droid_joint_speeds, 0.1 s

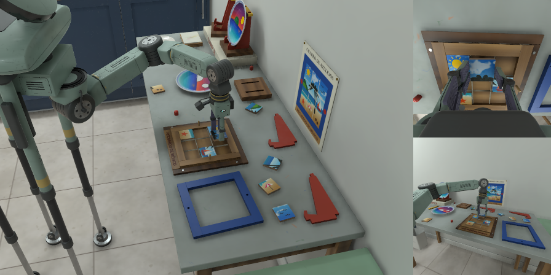R joints -53 101 80 99 78 98 114, 731 20 57, 0 0 -100, 31 -95 0, 51. Torso joints 591. Base. Camera 769 -1087 959, -6 76 -64, 100 7 0

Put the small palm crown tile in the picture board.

[-0.04, -0.01, 0.00, 0.05, 0.02, -0.01, 0.08, 0.65, 0.000, 0.000, 0.000, 0.00]
